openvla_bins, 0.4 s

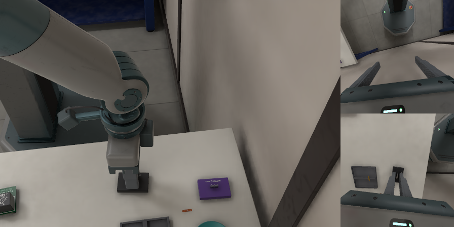R -72 123 750, 0 64 76, 0 -76 64, 14. L 44 -476 863, 0 63 78, -4 -78 63, 128. Camera 684, 0 -63 -78

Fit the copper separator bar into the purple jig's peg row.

128 123 122 128 128 128 28 128 128 128 128 128 128 255
